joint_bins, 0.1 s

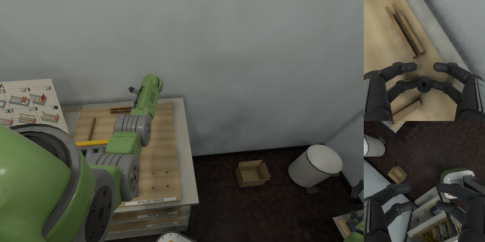R joints 32 -12 78 49 117 151 -87, 445 -422 1030, 0 0 -100, -99 14 0, 42, tips 19 -29 131, 18 29 131, -18 29 130, -18 -29 130. L joints 21 36 24 23 128 87 -42, 607 516 901, 1 47 -88, 100 -2 0, 27, tips 19 23 131, 18 -21 131, -18 -21 131, -18 21 131. Torso joints 803. Base. Head 24 52. Camera 103 31 1643, 56 25 -79, 41 -91 0

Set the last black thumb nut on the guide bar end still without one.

128 128 128 128 128 128 128 84 128 128 128 128 128 128 128 128 128 128 128 128 128 128 128 128 128 128 128 47 128 128 128 128 129 128 128 129 128 128 127 127 128 128 128 128 128 128
